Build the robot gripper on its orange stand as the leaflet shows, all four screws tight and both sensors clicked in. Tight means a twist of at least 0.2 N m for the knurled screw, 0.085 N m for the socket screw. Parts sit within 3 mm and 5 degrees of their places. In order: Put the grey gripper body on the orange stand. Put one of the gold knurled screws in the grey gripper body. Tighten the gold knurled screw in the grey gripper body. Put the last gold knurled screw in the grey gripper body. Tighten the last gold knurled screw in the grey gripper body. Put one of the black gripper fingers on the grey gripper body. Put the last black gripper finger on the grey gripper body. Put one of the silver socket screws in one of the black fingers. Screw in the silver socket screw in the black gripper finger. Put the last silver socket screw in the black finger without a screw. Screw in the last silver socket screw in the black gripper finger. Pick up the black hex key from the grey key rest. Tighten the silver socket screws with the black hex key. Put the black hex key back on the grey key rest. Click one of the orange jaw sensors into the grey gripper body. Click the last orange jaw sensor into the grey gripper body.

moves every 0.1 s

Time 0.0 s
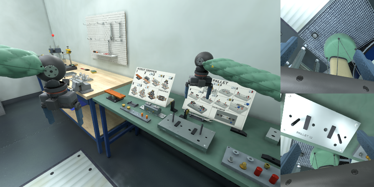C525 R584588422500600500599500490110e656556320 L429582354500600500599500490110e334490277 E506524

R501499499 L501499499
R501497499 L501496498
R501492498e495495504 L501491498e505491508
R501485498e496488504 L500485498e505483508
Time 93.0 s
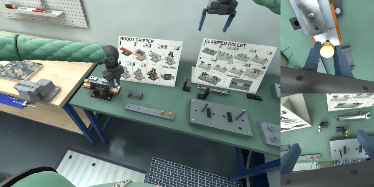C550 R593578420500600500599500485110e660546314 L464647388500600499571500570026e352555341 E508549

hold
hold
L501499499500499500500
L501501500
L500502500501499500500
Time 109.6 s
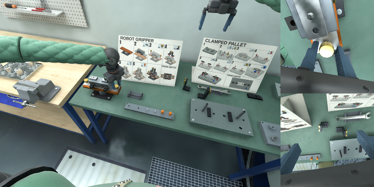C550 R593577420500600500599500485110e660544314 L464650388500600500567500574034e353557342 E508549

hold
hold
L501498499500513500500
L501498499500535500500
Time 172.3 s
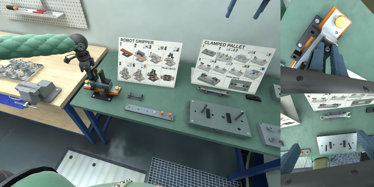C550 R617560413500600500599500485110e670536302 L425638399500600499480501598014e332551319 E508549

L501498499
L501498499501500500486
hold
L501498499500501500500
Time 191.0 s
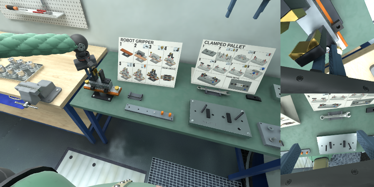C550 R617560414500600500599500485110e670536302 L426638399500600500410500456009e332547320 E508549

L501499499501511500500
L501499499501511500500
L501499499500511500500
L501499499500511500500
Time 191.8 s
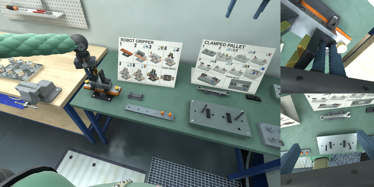C550 R617560414500600500599500485110e670536302 L426638399500600500401500488009e332548320 E508549

L501498499500512500500
L501498499500511500500
L501498499500511499500
L501498499501511499500
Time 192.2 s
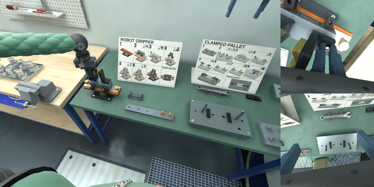C550 R617559414500600500599500485110e670535302 L426638399500600499400500506009e332547320 E508549

L501498499501511500500
L501498499500511500500
L501498499500511500500e506498508
L501498499500511500500
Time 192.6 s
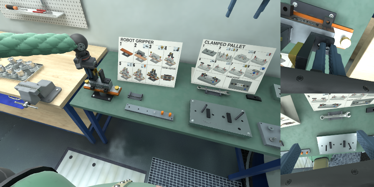C550 R617559414500600500599500485110e670535302 L426638399500600500402500522009e332547320 E508549

L501498498500511500500
L501498498500508500500
L501498498500506500500
L501498499500504500500
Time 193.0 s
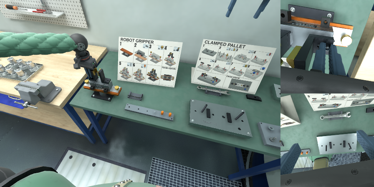C550 R617559413500600500599500485110e670535302 L426638399500600500406500534009e332547320 E508549

L501498499500504500500
L501498499500504500500
L501498499500504500500
L501498499500507500500
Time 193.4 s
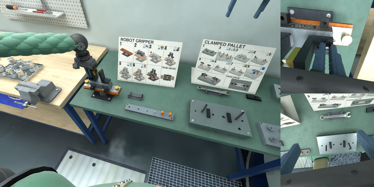C550 R617559413500600500599500485110e670535302 L426638399500600499408500539009e333547320 E508549

L501498498500510500500
L501498498501508500500
L501498498500505500500
L501498498500504500500
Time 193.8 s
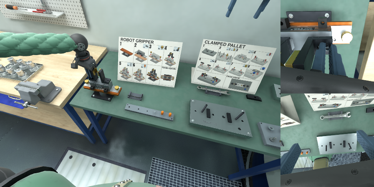C550 R617559413500600500599500485110e670535302 L426638399500600500413500549009e333547320 E508549

L501498498500504500500
L501498499500504499500
L501498499500504499500
L501498499500502500500
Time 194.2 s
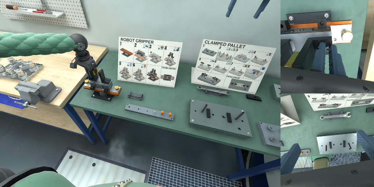C550 R617559413500600500599500485110e670535302 L426638399501600500416501554009e332547320 E508549

hold
hold
L501498498500500500514
L501498498500500500505
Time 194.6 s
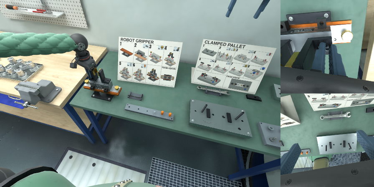C550 R617559414500600500599500485110e670535302 L426638399500600500416500555009e332547320 E508549

hold
L501498498
hold
hold
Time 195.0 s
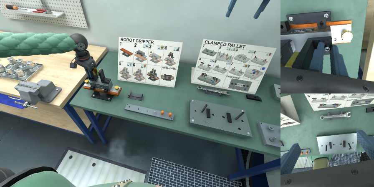C550 R617559413500600500599500485110e670535302 L426638399500600499416501555014e332547320 E508549

L501499499500489500500e507498509
L501499499500469500500
L500498499501455500500
L500499498500452500500e504501506
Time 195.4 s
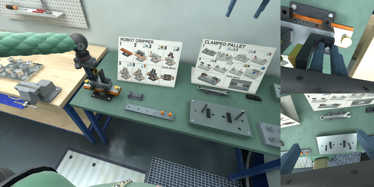C550 R617559414500600500599500485110e670535302 L426638399500600500402500517014e332547320 E508549

L500498499500452500500
L501498499500450500500
Re494503508 L500500498500451500500e506502508
L501498499500452501500
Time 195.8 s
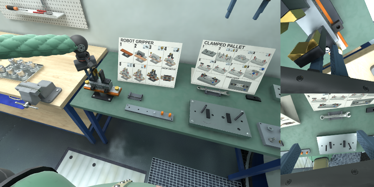C550 R617560414500600500599500485110e670536302 L426639399501600500415501447014e332548320 E508549

L501497499500451501500
L500498499500451500500e505501507
Re494506509 L500499499500451500500
L500498499500451500500e505502507
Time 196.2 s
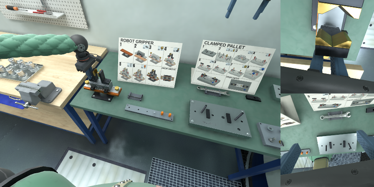C550 R617560413500600500599500485110e670536302 L426639399500600500473500404014e332548320 E508549

L500499498500450500500
Re494500508 L501497499500451500500e506500508
L501499498500462500500
L501498499500483500500
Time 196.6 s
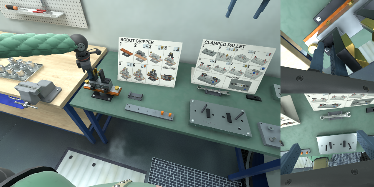C550 R617559413500600500599500485110e670535302 L426638399500600500540500408014e332548320 E508549

L500499499500496500500
hold
L500498499500500500486
hold
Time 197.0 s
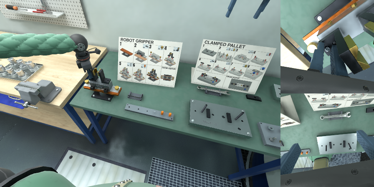C550 R617559413500600500599500485110e670535302 L426638399500600500543500410014e332548320 E508549

hold
hold
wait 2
L501498499500505500500
L501498499500509500500
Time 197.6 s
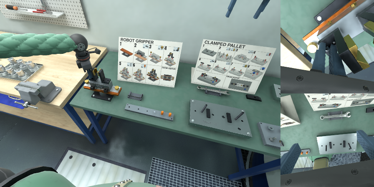C550 R617559414500600500599500485110e670535302 L426638399500600500541500409009e332548320 E508549

L501498499501511500500
L500498499501511500500
L500498499500512500500
L500498499500512501500
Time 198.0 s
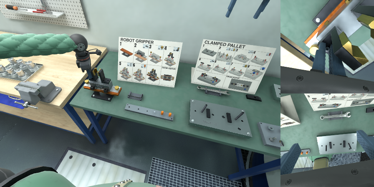C550 R617559414500600500599500485110e670535302 L426638399501600500525500403009e332548320 E508549

L500498499500511501500
L500498499500511500500e505498507
L501498499500499500500
hold
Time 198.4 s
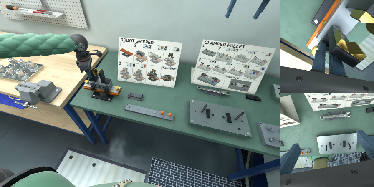C550 R617560414500600500599500485110e670536302 L426639399500600500515500401009e332548320 E508549

hold
hold
hold
L500498499500505500500
L500498499500510500500
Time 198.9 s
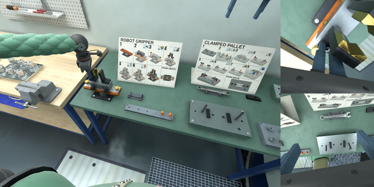C550 R617560414500600500599500485110e670536302 L426639399500600499514499401009e332548320 E508549

L500498499501511500500
L500498499501511500500
L500498499500511500500
L501498499500511500500
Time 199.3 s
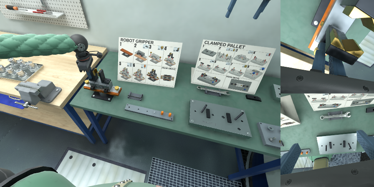C550 R617560414500600500599500485110e670536302 L426638399500600500498500400009e332549320 E508549

L501498499500507500500
hold
hold
L500498499501503500500
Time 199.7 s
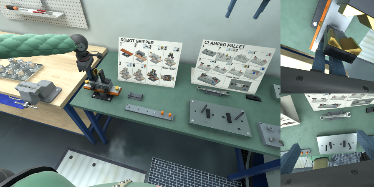C550 R617560414500600500599500485110e670536302 L426638399500600500492500400009e332549320 E508549

L500498499501505500500
L500498499500506500500
L501498499500506501500
hold
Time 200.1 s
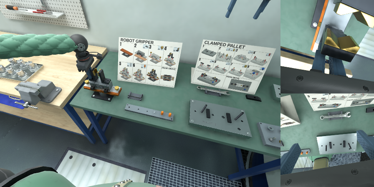C550 R617560414500600500599500485110e670536302 L426638399500600500484500401009e332549320 E508549

hold
L501498499500501499500
hold
hold
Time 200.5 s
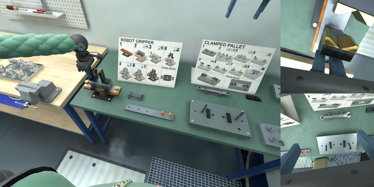C550 R617560414500600500599500485110e670536302 L426638399500600500483500402009e332549320 E508549

L501498499501502500500
L501498499500505500500
L501498499500506500500
L501498499500506500500
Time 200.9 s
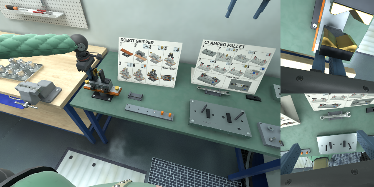C550 R617560414500600500599500485110e670536302 L426638399500600500477500403009e332549320 E508549

hold
hold
L500498499501503500500
L500498499501506500500
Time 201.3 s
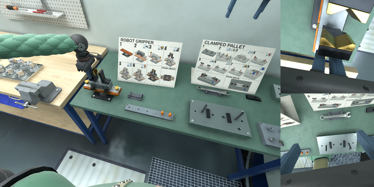C550 R617560414500600500599500485110e670536302 L426638399500600500473500404009e332549320 E508549

L500498499500506500500
L501498499500505501500
L501498499500504501500
hold
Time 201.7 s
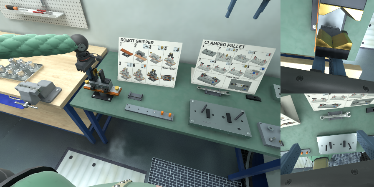C550 R617560414500600500599500485110e670536302 L426638399499600500465500406009e332549320 E508549

hold
L501498499501506499500
L501498499501513499500
Re494502508 L500498499500516500500e506498508
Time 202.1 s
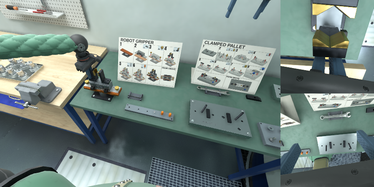C550 R617560414500600500599500485110e670536302 L426638399500600500457500410009e332549319 E508549

L500498499500516501500
L501498499500516500500
L501498499500516500500
L500498499501516500500
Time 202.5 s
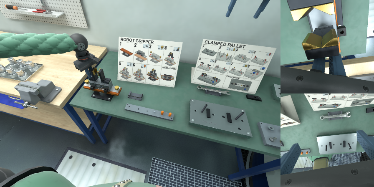C550 R617559414500600500599500485110e670535302 L426638399500600500436500423009e332548320 E508549

L500499499501516500500
L501499499500516500500
L501498499500516500500
L501498499500516500500e506498508
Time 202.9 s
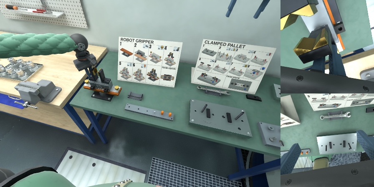C550 R617559414500600500599500485110e670535302 L426638399500600500420500440009e332548320 E508549

L501498499500515500500
L501498499500511500500
L501498499500507500500
L501498499501506500500
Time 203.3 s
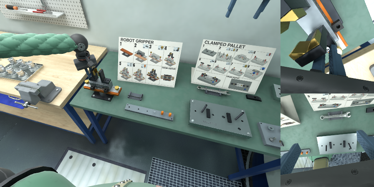C550 R617559414500600500599500485110e670535302 L426638399500600500411500455009e332548320 E508549

L501498499501506500500
L501498499500506500500
L501498499500505500500
L501498499500505500500
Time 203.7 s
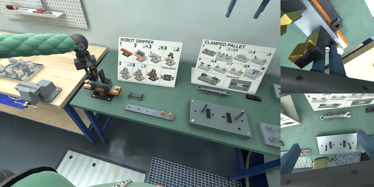C550 R617559414500600500599500485110e670535302 L426638399500600500407500462009e332548320 E508549

L501498499500505500500
L501498499500506500500
L501498499501506499500
L501498499501505499500
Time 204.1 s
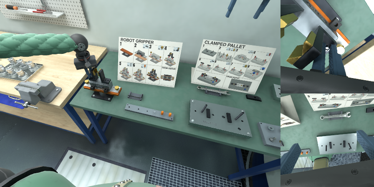C550 R617559414500600500599500485110e670535302 L426638399500600500405500470009e332548320 E508549

L501498499500505500500
hold
hold
L501499499500506500500
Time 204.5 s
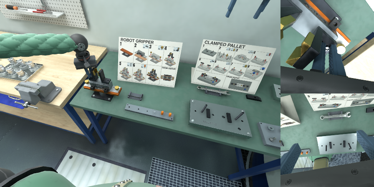C550 R617559414500600500599500485110e670535302 L426638399500600500403500474009e332548320 E508549

L501499499500512500500e506499508
L501499498501514500500
L501498498501514500500
L501498498500514500500
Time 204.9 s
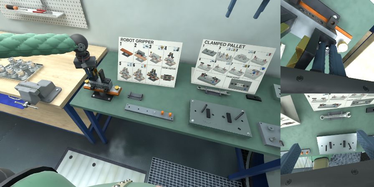C550 R617559414500600500599500485110e670535302 L426638399500600501400500493009e332548320 E508549

L501498499499514500500
L501498499500513500500
L501498499500514499500
L501498499500514499500e504498506
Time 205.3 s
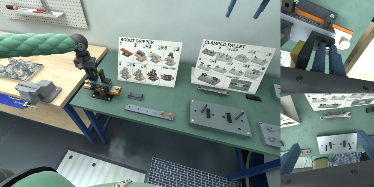C550 R617559413500600500599500485110e670535302 L426638399500600500401500514009e332548320 E508549

Re495503507 L501498499500513500500
L501498499501508501500
hold
hold
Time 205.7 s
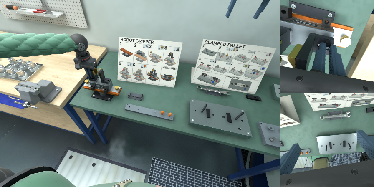C550 R617559414500600500599500485110e670535302 L426638399500600500404500526009e332548320 E508549

hold
L501498499500504499500
L501498499500508499500
L501498498500509500500e505498507
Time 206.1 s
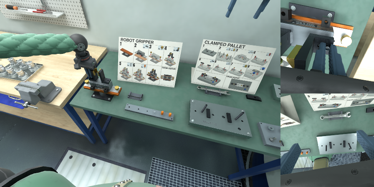C550 R617559414500600500599500485110e670535302 L426638399501600500405501532009e332548319 E508549

L501498498500509501500
L501498498500507500500
L501498499500504500500
L501498499500503500500
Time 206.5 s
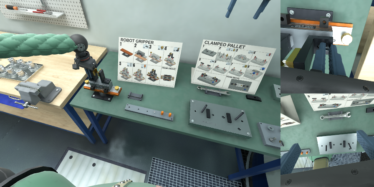C550 R617560413500600500599500485110e670536302 L426638399500600500409500541009e332548320 E508549

L501498499500504500500
L501498498500504500500
L501498498500503500500
L501498498500503500500
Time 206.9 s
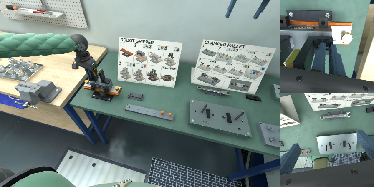C550 R617560413500600500599500485110e670535302 L426638399500600500411500546009e332548320 E508549

L501498498500503500500
L501498499500503500500
L501498499500503500500
L501498499500503500500
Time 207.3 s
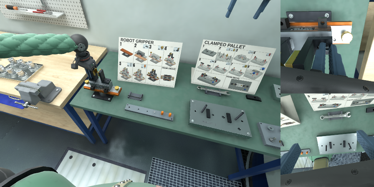C550 R617559413500600500599500485110e670535302 L426638399500600500413500549009e332548320 E508549

L501498499500504500500
L501498498500504500500
L501498498500503499500
L501498498500503499500
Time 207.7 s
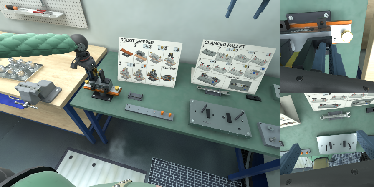C550 R617560413500600500599500485110e670535302 L426638399500600500416500554009e332548320 E508549

L501498498500503500500
L501498499500503500500
L501498499500503500500
hold
